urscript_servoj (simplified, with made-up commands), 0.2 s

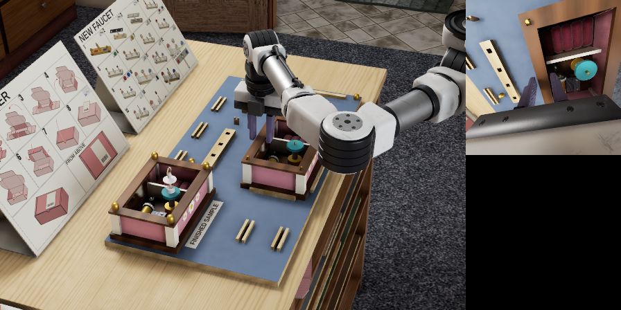R joints -76 88 87 119 -90 -93 37, 649 127 91, 0 0 -100, -98 -18 0, 28. Torso joints 660. Base. Camera -72 1401 1060, 44 -69 -57, -86 -52 -2
servoj([-1.3340, 1.5446, 1.5180, 2.0701, -1.5691, -1.6294, 0.6504])
rq_move(190)
set_torso([0.660])
set_base([0.000, 0.000, 0.0000])

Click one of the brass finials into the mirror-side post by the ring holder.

servoj([-1.3302, 1.5568, 1.4933, 2.0684, -1.5915, -1.6452, 0.6431])
rq_move(176)
